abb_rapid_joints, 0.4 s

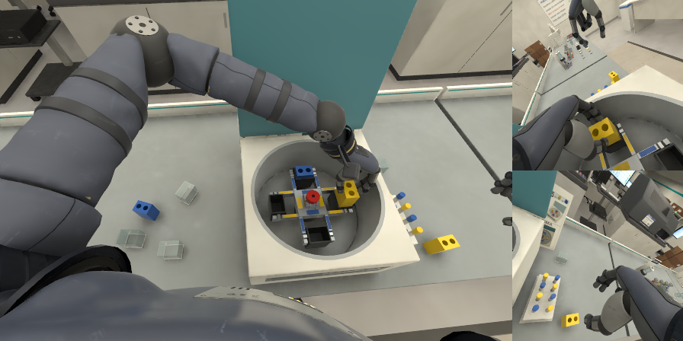R joints 119 110 -112 135 65 -71 38, 378 -422 276, -1 0 -100, 99 -16 -1, 50, tips 15 14 124, 24 79 125, 6 79 125, -10 40 66, -21 39 60. L joints 93 7 -109 97 85 -33 24, 405 -162 187, -16 -5 -99, -30 95 0, 27, tips 15 -25 124, 24 -66 125, 6 -67 125, -10 -42 56, -22 -42 51. Torso joints 749. Base. Camera 117 14 665, 51 11 -85, 21 -98 0
T_ROB_R: MoveAbsJ [118.7,109.5,-112.0,135.1,65.2,-70.6,38.0], vmax, fine, tool0;
T_ROB_R: g_MoveTo 50.2;
T_ROB_R: Set_thumb [15.0,14.1,124.3];
T_ROB_R: Set_index [24.0,79.3,125.4];
T_ROB_R: Set_middle [6.5,79.3,124.9];
T_ROB_R: Set_ring [-9.9,40.3,66.2];
T_ROB_R: Set_little [-21.0,38.8,59.8];
T_ROB_L: MoveAbsJ [92.6,6.8,-109.1,97.3,85.1,-33.1,24.2], vmax, fine, tool0;
T_ROB_L: g_MoveTo 27.2;
T_ROB_L: Set_thumb [14.7,-24.5,124.2];
T_ROB_L: Set_index [23.5,-66.5,125.3];
T_ROB_L: Set_middle [6.3,-66.9,125.1];
T_ROB_L: Set_ring [-10.1,-42.0,56.1];
T_ROB_L: Set_little [-22.0,-41.9,50.9];
Set_torso [748.7];
Set_base [0.0,0.0,0.0];

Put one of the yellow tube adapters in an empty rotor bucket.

T_ROB_R: g_MoveTo 50.4;
T_ROB_R: Set_thumb [15.1,14.0,124.3];
T_ROB_R: Set_index [24.0,79.8,125.4];
T_ROB_R: Set_middle [6.5,78.8,124.9];
T_ROB_R: Set_ring [-9.9,40.4,66.2];
T_ROB_R: Set_little [-20.8,38.7,59.8];
T_ROB_L: MoveAbsJ [91.5,6.5,-109.7,96.7,83.9,-32.5,24.4], vmax, fine, tool0;
T_ROB_L: g_MoveTo 12.7;
T_ROB_L: Set_thumb [17.6,-50.5,116.2];
T_ROB_L: Set_index [21.8,-53.0,121.3];
T_ROB_L: Set_middle [5.4,-55.4,120.1];
T_ROB_L: Set_ring [-10.6,-41.5,56.8];
T_ROB_L: Set_little [-21.7,-41.9,50.7];
